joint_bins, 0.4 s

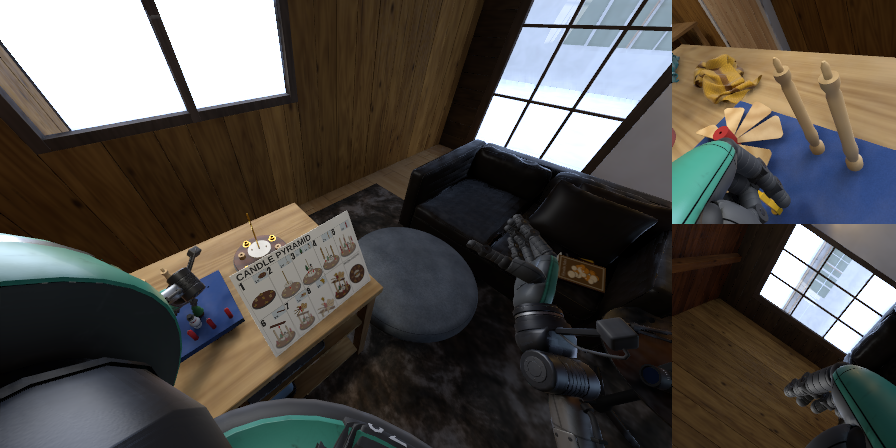R joints -18 11 -5 126 24 -6 76, 467 -139 465, 64 75 16, 75 -65 10, 96, tips 15 -12 123, 21 106 124, 4 106 125, -13 107 122, -28 104 102. L joints -34 42 12 98 5 -79 130, 214 586 117, 19 11 -97, 48 -88 -1, 19, tips 15 -23 124, 15 -71 125, 7 -44 74, -10 -40 66, -21 -39 59. Torso joints 436. Base. Head 22 43. Camera 78 31 767, 68 27 -68, 37 -93 0

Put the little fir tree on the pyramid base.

128 128 128 128 128 128 128 255 128 128 128 128 128 128 128 128 128 128 128 128 128 128 128 134 127 120 119 124 137 124 52 128 128 128 128 128 128 128 128 128 128 128 128 128 128 128 128 128 128 128 128 128
